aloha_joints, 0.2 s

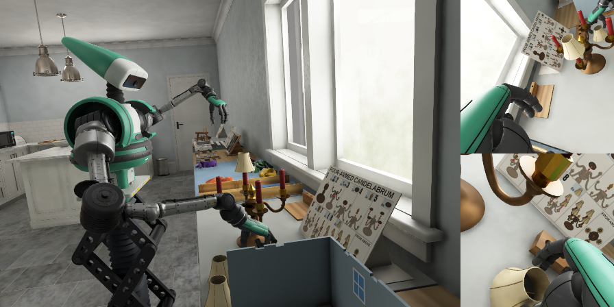R joints 17 52 -38 101 36 -48 24, 476 -246 66, 0 0 -100, 97 25 0, 58, tips 15 10 125, 24 83 126, 6 83 125, -10 40 66, -21 39 59. L joints 85 95 -57 101 117 -85 -34, 381 422 466, 0 0 -100, -71 71 0, 57, tips 15 -11 125, 24 -83 125, 6 -83 125, -10 -40 66, -21 -39 60. Torso joints 360. Base. Camera 396 -1133 538, 2 99 -16, 100 -3 -8
[1.477, 1.654, -1.000, 1.755, 2.050, -1.481, -0.588, 0.60, 0.015, -0.011, 0.125, 0.024, -0.083, 0.125, 0.006, -0.083, 0.125, -0.010, -0.040, 0.066, -0.021, -0.039, 0.060, 0.301, 0.901, -0.659, 1.770, 0.628, -0.839, 0.411, 0.60, 0.015, 0.010, 0.125, 0.024, 0.083, 0.126, 0.006, 0.083, 0.125, -0.010, 0.040, 0.066, -0.021, 0.039, 0.059, 0.360, 0.000, 0.000, 0.000]

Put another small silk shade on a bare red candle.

[1.477, 1.654, -1.000, 1.755, 2.050, -1.481, -0.588, 0.60, 0.015, -0.011, 0.125, 0.024, -0.083, 0.125, 0.006, -0.083, 0.125, -0.010, -0.040, 0.066, -0.021, -0.039, 0.060, 0.301, 0.901, -0.659, 1.771, 0.628, -0.840, 0.412, 0.41, 0.015, 0.021, 0.125, 0.024, 0.072, 0.126, 0.006, 0.072, 0.125, -0.010, 0.041, 0.066, -0.021, 0.039, 0.058, 0.360, 0.000, 0.000, 0.000]
